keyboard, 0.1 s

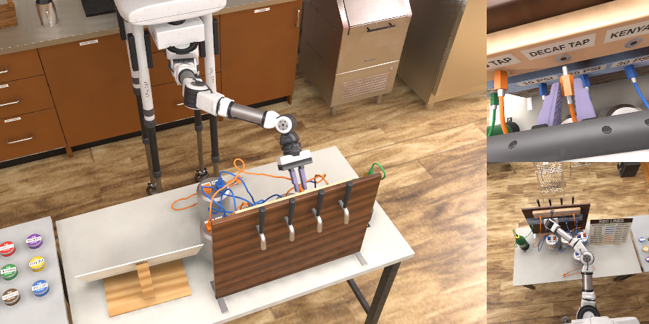R 211 1337 1210, 24 74 -63, -93 -1 -36, 17. Base. Camera 2450, 1 71 71, 100 -1 0

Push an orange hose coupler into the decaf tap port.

> s1 x17
